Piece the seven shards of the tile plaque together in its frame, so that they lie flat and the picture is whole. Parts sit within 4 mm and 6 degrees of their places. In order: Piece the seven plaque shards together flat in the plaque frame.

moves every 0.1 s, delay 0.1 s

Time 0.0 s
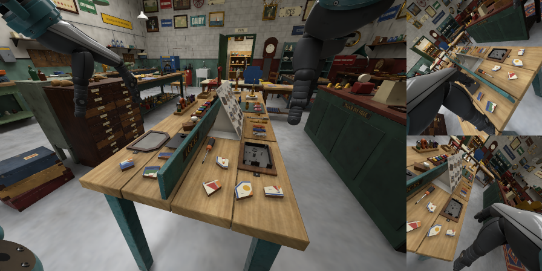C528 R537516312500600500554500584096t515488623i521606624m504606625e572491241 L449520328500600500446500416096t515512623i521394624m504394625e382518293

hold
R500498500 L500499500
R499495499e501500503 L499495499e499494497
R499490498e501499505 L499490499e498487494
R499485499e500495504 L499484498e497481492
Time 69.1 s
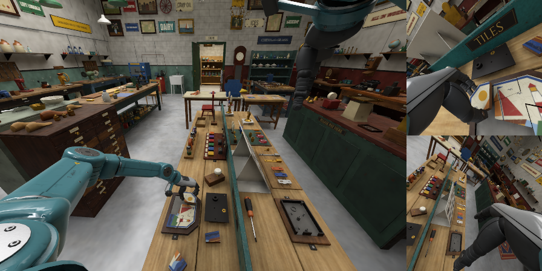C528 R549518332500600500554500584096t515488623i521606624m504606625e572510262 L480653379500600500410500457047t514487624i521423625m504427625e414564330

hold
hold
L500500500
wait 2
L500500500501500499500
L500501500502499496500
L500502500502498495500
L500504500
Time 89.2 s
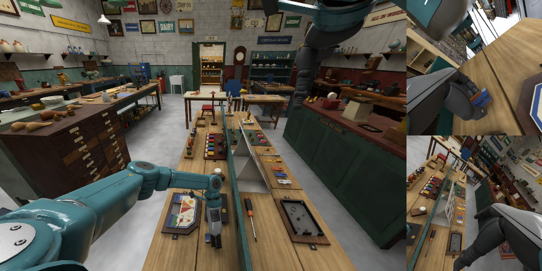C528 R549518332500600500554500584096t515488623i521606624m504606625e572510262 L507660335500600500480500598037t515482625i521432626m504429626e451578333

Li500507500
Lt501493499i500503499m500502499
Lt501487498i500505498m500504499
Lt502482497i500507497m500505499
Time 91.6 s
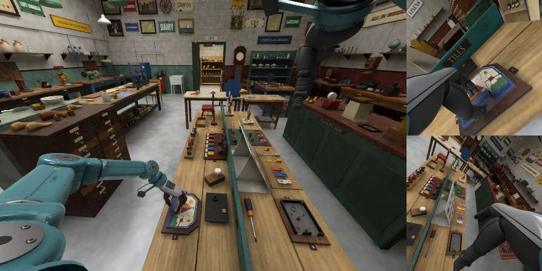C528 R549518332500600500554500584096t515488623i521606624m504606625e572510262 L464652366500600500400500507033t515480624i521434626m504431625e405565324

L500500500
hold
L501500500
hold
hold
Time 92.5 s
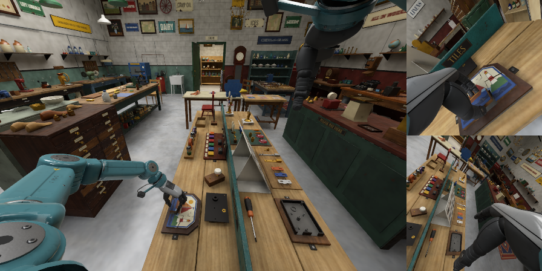C528 R549518332500600500554500584096t515488623i521606624m504606625e572510262 L464653366504600500400504507033t515480624i521434626m504431625e405566323

L498500500499502490500
L499500500499502492500
L499502500500501496500
L500504500
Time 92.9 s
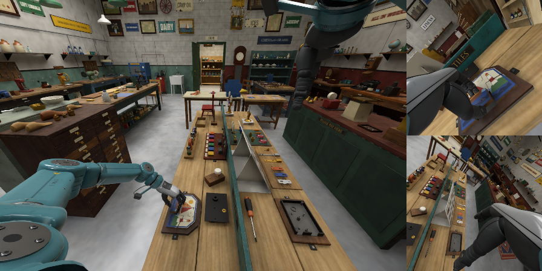C528 R549518332500600500554500584096t515488623i521606624m504606625e572510262 L464653366514599498402514510033t515480624i521434626m504431625e405568322

L500506500
L500506499
L500506499
L500505500
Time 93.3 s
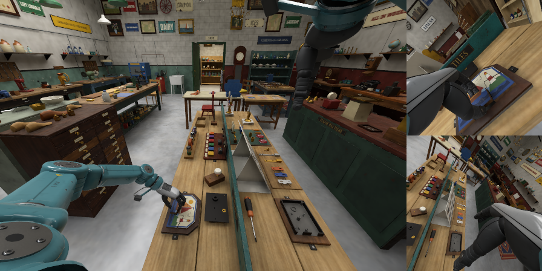C528 R549518332500600500554500584096t515488623i521606624m504606625e572510262 L464655365515599499402515510033t515480624i521434626m504431625e405569322

L500503500
L500502500
hold
hold
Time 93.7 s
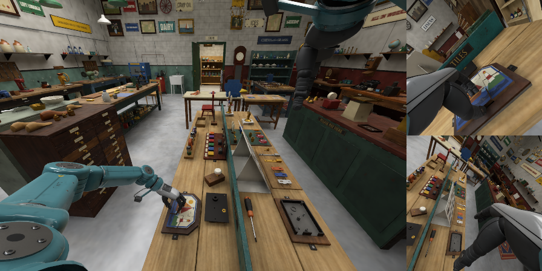C528 R549518332500600500554500584096t515488623i521606624m504606625e572510262 L464656366515599499402515510033t515480624i521434626m504431625e406570322

hold
Lt500493499i500505499m500503499
Lt500499500i500500501m500501500
Lt500501500i500499500m500499500
L501500500t500501500i500498500m500498500
L501497500500500503500t500501500i500497500m500497500
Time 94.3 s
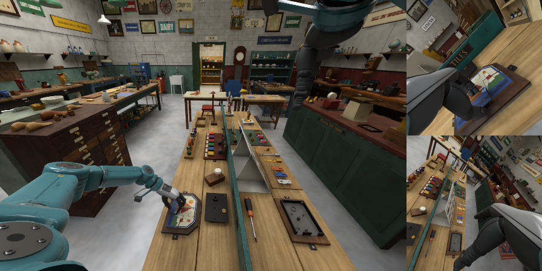C528 R549518332500600500554500584096t515488623i521606624m504606625e572510262 L464656366515599499402515510036t515482625i521434626m504430625e406570322

L502492500500500505500t500502500i500496500m500497500
L501490500501500507500i500493500m500495500
L501490500501500506500t501500500i500493500
L500494500500500504500t500499500
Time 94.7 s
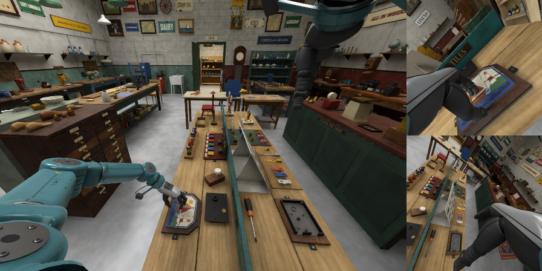C528 R549518332500600500554500584096t515488623i521606624m504606625e572510262 L464653366506600500401506510043t515484625i521427626m504425625e405567323

L500498500500500502500t500498500
L500500500500500503500
L501500500501500505500
hold
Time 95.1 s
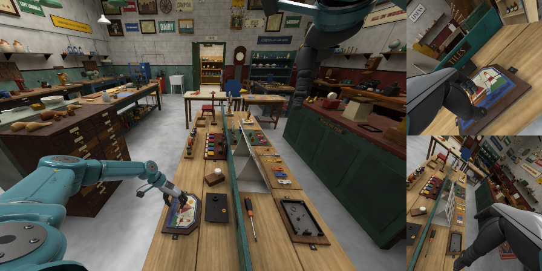C528 R549518332500600500554500584096t515488623i521606624m504606625e572510262 L464652365502600500401502510043t515482625i521424626m504424625e405566323

hold
hold
L499494500t500502500i500498500m500498500
L497486501t500508500i500492500m500493500
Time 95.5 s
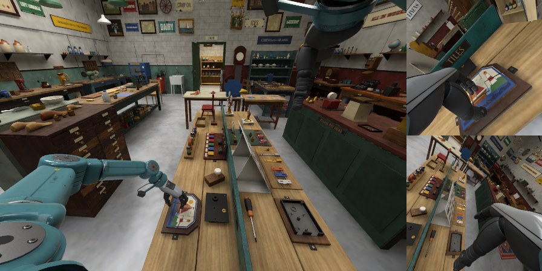C528 R549518332500600500554500584096t515488623i521606624m504606625e572510262 L464652366500600500400500510043t515482625i521424626m504424625e405565324

L491473506t500513500i500487500m500487500e491484498
L483462512t500517500i500484500m500484500e489480497
L470459520t500514500i500487499m500486500
L461463526
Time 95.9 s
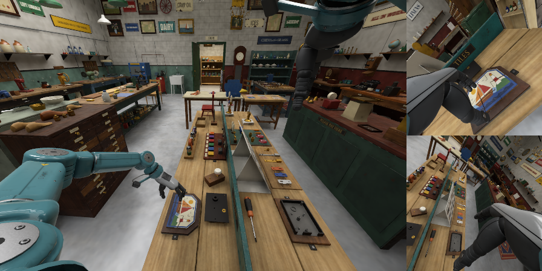C528 R549518332500600500554500584096t515488623i521606624m504606625e572510262 L459640369500600501400500510072t515497625i521409626m504410626e401560323

L459467527
L465471524m500499500
L476479516
L488487508
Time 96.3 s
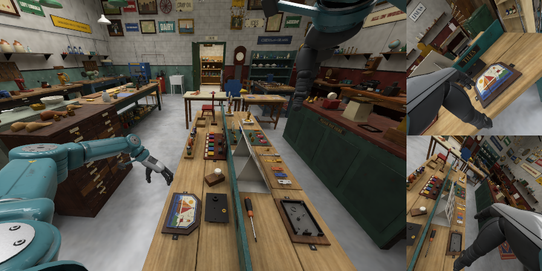C528 R549518332500600500554500584096t515488623i521606624m504606625e572510262 L443626379501600500400501510084t515503625i521404625m504404625e399556322

L495494503
hold
hold
hold
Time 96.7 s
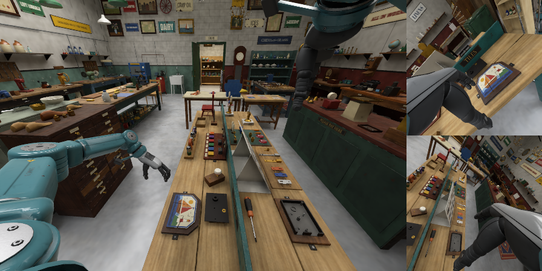C528 R549518332500600500554500584096t515488623i521606624m504606625e572510262 L441624381500600500401500510084t515503625i521404625m504404625e399555322

hold
hold
hold
hold
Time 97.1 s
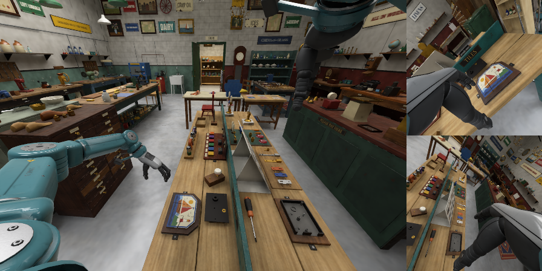C528 R549518332500600500554500584096t515488623i521606624m504606625e572510262 L441624381500600500401500510084t515503625i521404625m504404625e399555322

hold
hold
hold
hold
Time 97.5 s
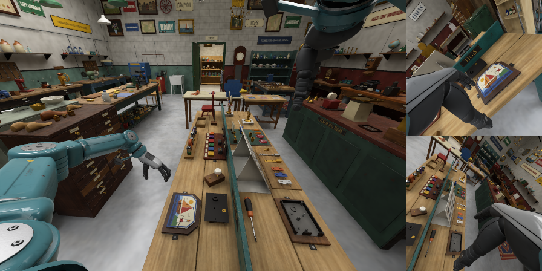C528 R549518332500600500554500584096t515488623i521606624m504606625e572510262 L441624381500600500401500510084t515503625i521404625m504404625e399555322

done
